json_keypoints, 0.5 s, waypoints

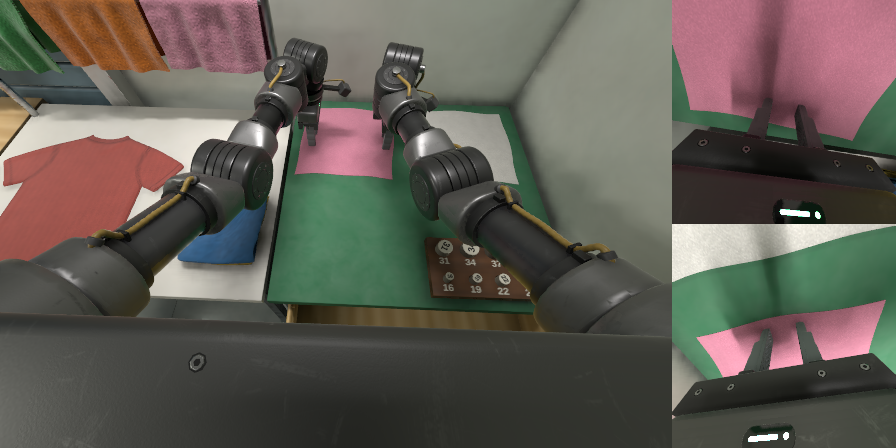R 687 -113 814, 0 0 -100, -100 2 0, 34. L 692 86 813, 0 0 -100, -100 2 0, 33. Base. Camera 113 2 1383, 48 2 -88, 4 -100 0
{"right": {"points": [686.8, -113.4, 933.5, 713.7, -113.9, 813.5, 659.9, -112.6, 813.5]}, "left": {"points": [692.3, 85.8, 933.4, 665.8, 86.7, 813.4, 718.6, 85.4, 813.4]}, "base": [0.0, 0.0, 0.000]}

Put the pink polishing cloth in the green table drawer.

{"right": {"points": [687.3, -113.1, 929.3, 711.6, -113.9, 809.3, 663.3, -112.4, 809.3]}, "left": {"points": [692.4, 85.7, 930.2, 669.0, 86.5, 810.2, 716.1, 85.4, 810.2]}}
